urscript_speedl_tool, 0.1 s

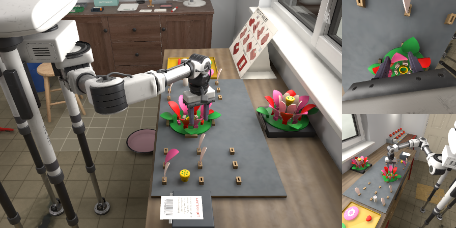R 87 650 894, 1 100 -5, -93 -1 -36, 48. Base. Camera 733, -2 57 82, 100 3 0

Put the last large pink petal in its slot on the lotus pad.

speedl(in_tool([0.003, 0.001, -0.074, 0.00, 0.00, 0.00]), a=5)
rq_move(144)
set_base([0.000, 0.000, 0.00])
